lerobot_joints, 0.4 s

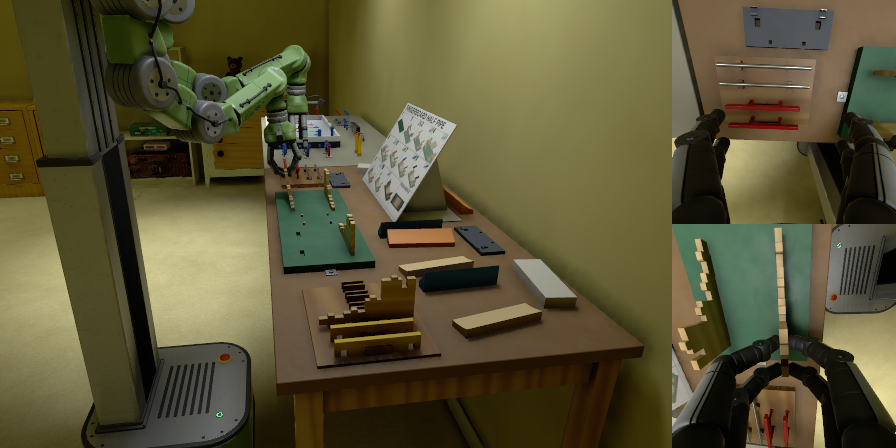R joints -54 -1 45 64 128 130 7, 370 160 878, 12 0 -99, -99 2 -12, 2, tips 19 -9 145, 18 9 146, -18 10 145, -18 -8 145. L joints 25 -26 76 61 57 -144 123, 422 360 927, 0 0 -100, 1 -100 0, 126, tips 18 74 147, 18 -74 147, -18 -74 147, -18 74 147. Torso joints 750. Base. Camera 307 -1208 1259, 14 92 -37, 99 -15 0
{"right_j1.pos": -53.9, "right_j2.pos": -1.3, "right_j3.pos": 45.2, "right_j4.pos": 63.6, "right_j5.pos": 127.5, "right_j6.pos": 129.9, "right_j7.pos": 6.5, "right_grip.pos": 1, "right_thumb_x.pos": 18.6, "right_thumb_y.pos": -8.6, "right_thumb_z.pos": 144.8, "right_index_x.pos": 18.4, "right_index_y.pos": 9.2, "right_index_z.pos": 145.5, "right_middle_x.pos": -18.4, "right_middle_y.pos": 10.0, "right_middle_z.pos": 145.3, "right_ring_x.pos": -18.4, "right_ring_y.pos": -8.0, "right_ring_z.pos": 145.4, "left_j1.pos": 25.3, "left_j2.pos": -25.5, "left_j3.pos": 75.8, "left_j4.pos": 60.6, "left_j5.pos": 57.1, "left_j6.pos": -144.3, "left_j7.pos": 122.7, "left_grip.pos": 100, "left_thumb_x.pos": 18.4, "left_thumb_y.pos": 74.0, "left_thumb_z.pos": 146.6, "left_index_x.pos": 18.4, "left_index_y.pos": -74.1, "left_index_z.pos": 146.5, "left_middle_x.pos": -18.4, "left_middle_y.pos": -74.1, "left_middle_z.pos": 146.5, "left_ring_x.pos": -18.4, "left_ring_y.pos": 74.1, "left_ring_z.pos": 146.5, "t1.pos": 749.7, "forward.pos": 0.0, "left.pos": 0.0, "turn_left.pos": 0.0}

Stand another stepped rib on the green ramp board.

{"right_j1.pos": -50.4, "right_j2.pos": 3.5, "right_j3.pos": 43.7, "right_j4.pos": 58.3, "right_j5.pos": 130.6, "right_j6.pos": 132.0, "right_j7.pos": 2.8, "right_grip.pos": 0, "right_thumb_x.pos": 18.6, "right_thumb_y.pos": 19.9, "right_thumb_z.pos": 126.3, "right_index_x.pos": 18.4, "right_index_y.pos": -32.2, "right_index_z.pos": 113.4, "right_middle_x.pos": -18.4, "right_middle_y.pos": -31.3, "right_middle_z.pos": 114.2, "right_ring_x.pos": -18.4, "right_ring_y.pos": 33.6, "right_ring_z.pos": 112.8, "left_j1.pos": 25.3, "left_j2.pos": -25.7, "left_j3.pos": 75.9, "left_j4.pos": 60.7, "left_j5.pos": 57.2, "left_j6.pos": -144.3, "left_j7.pos": 122.7, "left_grip.pos": 100, "left_thumb_x.pos": 18.4, "left_thumb_y.pos": 74.0, "left_thumb_z.pos": 146.6, "left_index_x.pos": 18.4, "left_index_y.pos": -74.1, "left_index_z.pos": 146.5, "left_middle_x.pos": -18.4, "left_middle_y.pos": -74.1, "left_middle_z.pos": 146.5, "left_ring_x.pos": -18.4, "left_ring_y.pos": 74.1, "left_ring_z.pos": 146.5, "t1.pos": 749.6, "forward.pos": 0.1, "left.pos": 0.1, "turn_left.pos": 0.0}
